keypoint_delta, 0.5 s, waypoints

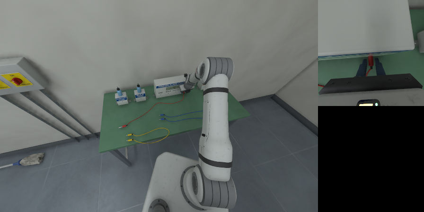R 230 688 713, -2 91 42, 96 -9 25, 24. Base. Head 16 52. Camera 735, 0 78 62, 100 0 0

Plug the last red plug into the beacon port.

R476462459483501487492500504 B500500500 E499500
